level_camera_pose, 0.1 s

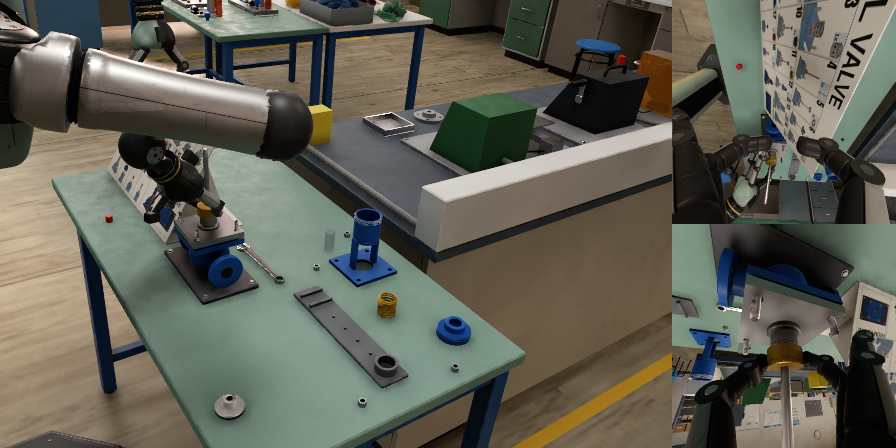R -214 622 1104, 34 77 54, -85 2 52, 34, tips 0 -25 144, 23 84 143, 0 26 146, -23 80 144. L -359 477 1377, 14 97 -21, 83 0 56, 24, tips 0 22 129, 23 -102 130, 0 -20 131, -23 -102 130. Base. Camera 778, 4 50 86, 100 -7 0
R447655526534577554415502552034t500500500i500500500m500500500r500500500 L410619594514597479583500556024t500500500i500500500m500500500r500500500 B500500500

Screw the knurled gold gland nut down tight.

R447655526535577554415502552019t500540477i500505497m500442458 Li500498499m500500499r500498499
